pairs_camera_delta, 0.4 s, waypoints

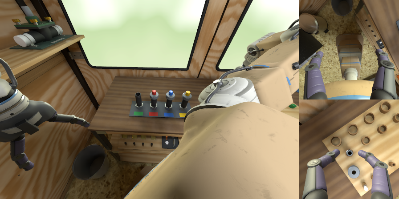R 585 -121 683, 31 37 88, 76 46 -46, 45, tips 0 -31 146, 0 30 146. L -255 122 286, 0 71 71, 62 -56 56, 126, tips 0 75 146, 0 -74 147. Base. Head -52 45. Camera 542, 0 -70 -71

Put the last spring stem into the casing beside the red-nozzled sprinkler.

R: position x=+1 y=+17 z=+14 rotation rx=+0.0 ry=+0.0 rz=+0.0 grip=-10 thumb thumb_x=+0 thumb_y=+5 thumb_z=+0 index index_x=+0 index_y=-5 index_z=+0 | L: position x=+0 y=+0 z=+0
